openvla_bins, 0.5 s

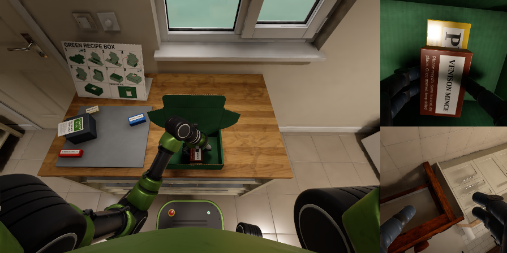R 236 641 659, 35 93 9, 92 -33 -23, 79, tips 0 -49 145, 12 48 146, -12 47 147. L 29 117 766, 0 50 87, 100 2 -1, 53, tips 0 35 145, 12 -35 147, -12 -35 147. Base. Head 0 60. Camera 1597, 0 -50 -87

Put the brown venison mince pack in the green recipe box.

128 128 128 128 128 128 160 128 128 128 128 128 128 128 128 128 127 129 128 128 128 128 110 128 142 130 128 116 130 128 116 130 128 128 128 128 128
